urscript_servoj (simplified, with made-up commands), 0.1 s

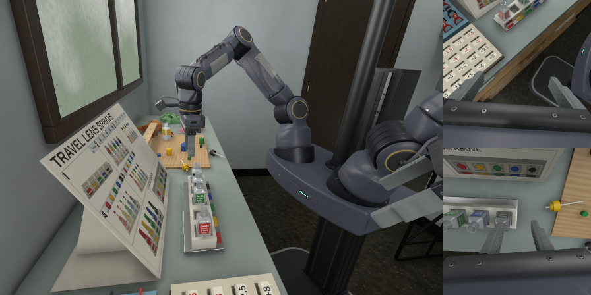R joints 8 38 30 90 -40 68 43, 501 -141 131, 1 0 -100, -9 -100 0, 46. L joints -37 -13 -67 107 7 70 -97, 337 353 236, 29 -52 -81, -87 -48 0, 110. Torso joints 528. Base. Camera 678 508 410, -38 -85 -37, -92 39 6
right: servoj([0.1351, 0.6661, 0.5246, 1.5751, -0.7068, 1.1859, 0.7466])
right: rq_move(148)
left: servoj([-0.6499, -0.2322, -1.1740, 1.8644, 0.1266, 1.2208, -1.6850])
left: rq_move(0)
set_torso([0.528])
set_base([0.000, 0.000, 0.0000])

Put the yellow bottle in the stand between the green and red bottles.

right: servoj([0.2889, 0.5973, 0.5405, 1.5778, -0.6958, 1.2033, 0.4923])
left: servoj([-0.6491, -0.2324, -1.1722, 1.8635, 0.1259, 1.2213, -1.6834])
set_base([0.000, 0.000, -0.0002])
